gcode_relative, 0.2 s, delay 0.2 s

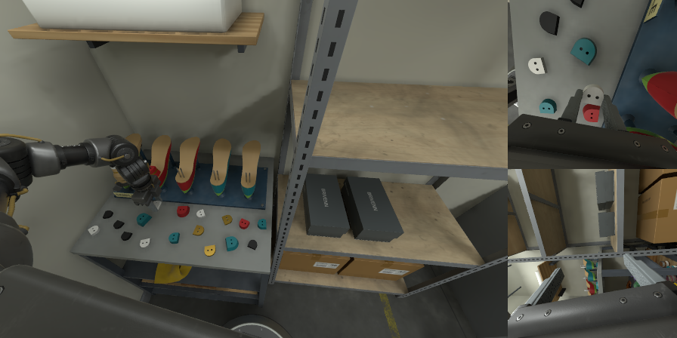R 75 -215 -26, 99 9 10, 11 -11 -99, 110. L 457 502 80, 1 0 -100, 99 15 1, 36. Base. Camera 128 19 748, 67 16 -73, 23 -97 0

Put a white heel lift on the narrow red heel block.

T2 G91 G1 X3.4 Y8.1 Z26.9 A0.1 B-0.1 C19.7 S32.2
